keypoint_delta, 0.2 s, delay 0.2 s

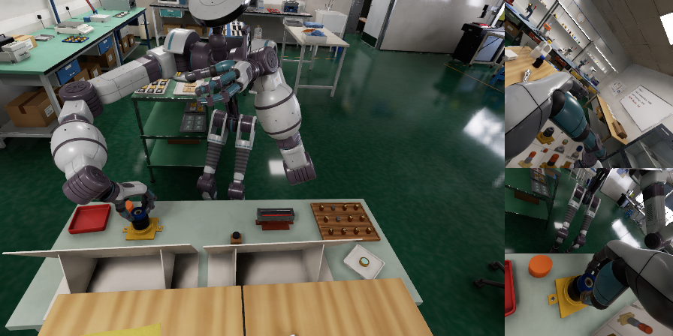R -358 725 630, 3 100 0, 59 -1 81, 38, tips 20 27 153, 31 87 155, 6 84 154. L -121 248 638, -91 16 -37, -37 6 93, 119, tips 21 13 152, 30 -130 154, 6 -130 154. Camera 826, 4 62 78, 100 -7 0

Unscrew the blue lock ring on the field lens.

R502499501524500507465501498t504531491i499479494m501490497 L500500501501499500500499500
